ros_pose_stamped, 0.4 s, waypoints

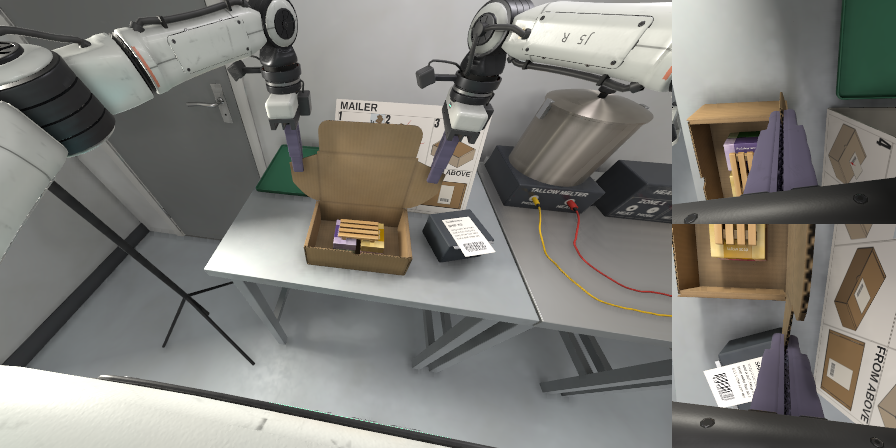R 597 -147 1055, 1 3 -100, 100 -9 0, 2. L 592 170 1057, 1 -3 -100, 99 12 0, 2. Base. Head 9 49. Camera 147 12 1370, 65 10 -75, 15 -99 0
right_pose: {position: {x: 0.5973, y: -0.1468, z: 1.0552}, orientation: {x: -0.738, y: -0.675, z: -0.013, w: 0.009}}
right_gripper: {position: 0.0017}
left_pose: {position: {x: 0.5915, y: 0.1703, z: 1.0566}, orientation: {x: 0.664, y: 0.747, z: -0.008, w: 0.013}}
left_gripper: {position: 0.0017}
base: {forward: 0.0000, left: 0.0000, turn_left: 0.000}
head: {pan: 0.150, tilt: 0.852}

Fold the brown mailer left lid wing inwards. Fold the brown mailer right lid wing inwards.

right_pose: {position: {x: 0.5821, y: -0.1434, z: 1.0551}, orientation: {x: -0.828, y: -0.560, z: -0.024, w: 0.006}}
right_gripper: {position: 0.0000}
left_pose: {position: {x: 0.5774, y: 0.1658, z: 1.0554}, orientation: {x: 0.548, y: 0.836, z: -0.003, w: 0.024}}
left_gripper: {position: 0.0000}
